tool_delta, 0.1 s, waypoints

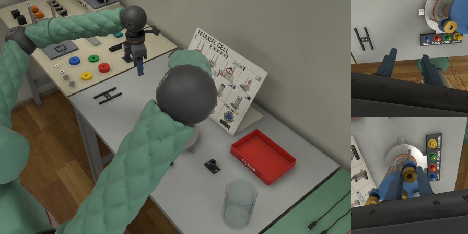R 16 923 968, 1 100 -1, -74 0 -68, 27. L -145 855 1122, 0 100 0, 33 0 -94, 48. Base. Camera 1151, 0 71 71, 100 1 0

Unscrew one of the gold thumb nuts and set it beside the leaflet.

R501499500500499448473 L501501500 B500500500
